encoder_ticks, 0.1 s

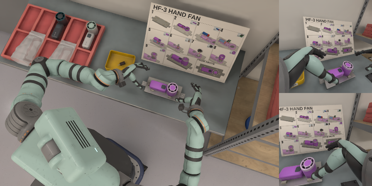R joints 26 31 -8 113 62 -74 79, 545 -160 106, 17 71 -68, 97 -23 0, 81, tips 13 -10 103, 18 89 104, 3 89 105. L joints 50 45 -49 126 40 -78 137, 490 21 142, 20 -74 -64, -96 -27 0, 78, tips 12 6 104, 18 -85 106, 3 -85 106. Torso joints 220. Base. Camera 146 -215 1263, 24 18 -95, 56 -83 -2
2340,2404,1960,3335,2748,1201,2951,81,13,-10,103,18,89,104,3,89,105,2614,2555,1489,3487,2505,1165,3611,78,12,6,104,18,-85,106,3,-85,106,220,0,0,2048

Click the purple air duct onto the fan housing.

2349,2466,2017,3313,2851,1190,2914,81,13,-11,104,18,89,105,3,89,105,2613,2588,1507,3514,2536,1162,3610,81,12,10,103,18,-89,104,3,-89,105,220,0,0,2048
